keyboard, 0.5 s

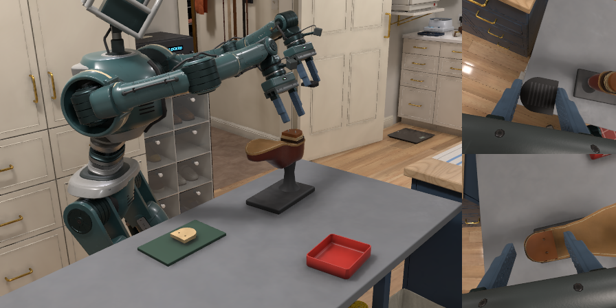R 167 443 1520, 37 88 -30, -64 1 -77, 69. L 249 387 1722, 37 88 -29, -63 1 -78, 48. Base. Camera 687, -1 34 94, 100 3 0

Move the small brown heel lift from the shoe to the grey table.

R> d3 f35 w3 q1 L> x10
